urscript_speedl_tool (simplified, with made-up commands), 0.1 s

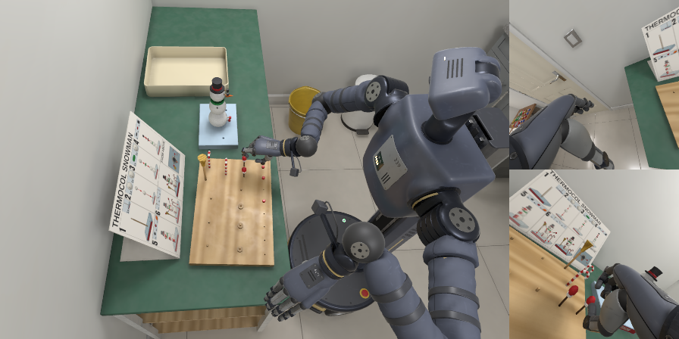R 59 990 684, -46 88 14, -88 -47 11, 16, tips 17 25 106, 17 69 108, 6 43 74, -10 40 66, -21 39 60. L 138 740 170, 0 100 0, 88 0 48, 96, tips 15 12 123, 21 -106 124, 4 -106 125, -13 -107 122, -28 -104 102. Base. Camera 1090, 6 84 54, 100 -7 0

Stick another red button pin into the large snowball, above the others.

right: speedl(in_tool([0.098, -0.023, -0.032, 0.19, -0.21, -0.66]), a=5)
right: rq_move(211)
right: set_thumb([0.000, 0.000, 0.000])
right: set_index([0.000, 0.000, 0.000])
right: set_middle([0.000, 0.000, 0.000])
right: set_ring([0.000, 0.000, 0.000])
right: set_little([0.000, 0.000, 0.000])
left: speedl(in_tool([0.000, 0.000, 0.000, 0.00, 0.00, 0.00]), a=5)
left: rq_move(0)
left: set_thumb([0.000, 0.000, 0.000])
left: set_index([0.000, 0.000, 0.000])
left: set_middle([0.000, 0.000, 0.000])
left: set_ring([0.000, 0.000, 0.000])
left: set_little([0.000, 0.000, 0.000])
set_base([0.000, 0.000, 0.00])
